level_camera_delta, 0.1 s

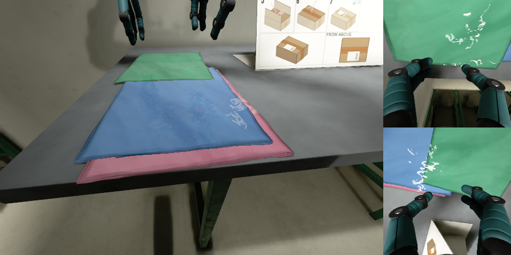R 35 23 392, -16 98 9, -43 -15 89, 56, tips 0 -37 146, 12 35 147, -12 36 147. L -165 51 472, -1 100 1, 9 1 -100, 56, tips 0 37 146, 12 -35 146, -12 -36 146. Base. Head -7 40. Camera 130, 0 65 76, 100 0 0

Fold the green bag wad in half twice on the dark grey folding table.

R496509539496516494501t500500500i500500500m500500500 L498500498498500500501t500500500i500500500m500500500 B500500500 E501500
